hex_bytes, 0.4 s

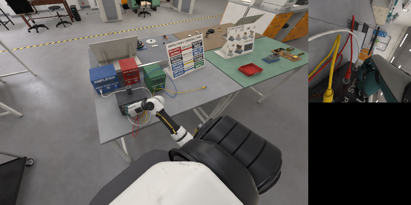R -166 599 424, -60 47 65, -68 14 -72, 0, tips 19 42 105, 20 53 107, 7 44 68, -10 41 61, -21 40 55. Base. Head -38 52. Camera 1537, 0 79 62, 100 0 0

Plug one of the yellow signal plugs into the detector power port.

8017FE800800800800FFF8007F17F580180D8058008008008008008008008008008057FF802800800
